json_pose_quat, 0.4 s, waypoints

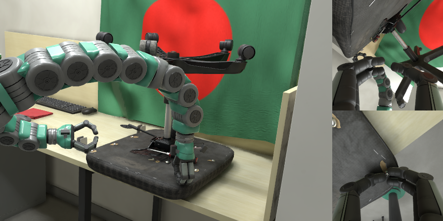R 649 -584 66, 0 0 -100, -71 -70 0, 1, tips 0 -12 129, 12 8 131, -12 5 130. L 680 -235 152, 58 -82 1, 58 42 70, 11, tips 0 15 130, 12 -13 131, -12 -14 131. Camera -406 -931 591, 90 36 -25, 39 -92 7
{"right": {"position": [0.649, -0.584, 0.066], "rotation": [0.001, 0.922, -0.388, -0.001], "gripper": 0.001, "thumb": [0.000, -0.012, 0.129], "index": [0.012, 0.008, 0.131], "middle": [-0.012, 0.005, 0.130]}, "left": {"position": [0.680, -0.235, 0.152], "rotation": [0.706, 0.536, 0.458, -0.065], "gripper": 0.011, "thumb": [0.000, 0.015, 0.130], "index": [0.012, -0.013, 0.131], "middle": [-0.012, -0.014, 0.131]}}

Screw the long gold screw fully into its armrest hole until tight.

{"right": {"position": [0.651, -0.581, 0.066], "rotation": [0.000, 0.703, -0.711, -0.004], "thumb": [0.000, -0.010, 0.128], "index": [0.012, 0.007, 0.129], "middle": [-0.012, 0.007, 0.130]}, "left": {"position": [0.681, -0.235, 0.152], "rotation": [0.707, 0.535, 0.458, -0.065], "gripper": 0.010, "index": [0.012, -0.014, 0.131]}}
